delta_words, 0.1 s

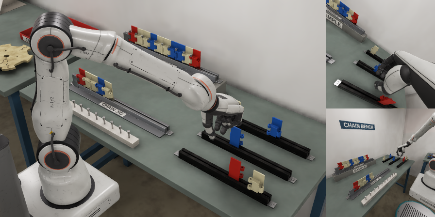R 163 943 1139, 3 100 6, 66 -6 74, 22, tips 21 45 176, 34 88 178, 9 88 178, -14 58 93, -31 55 84. Base. Camera 1097, -1 60 80, 100 2 0

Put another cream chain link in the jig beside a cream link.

R right 35 up 1 near 42 tipnear 1 close 1i500500500m500500500r500500500l500500500 B500500500
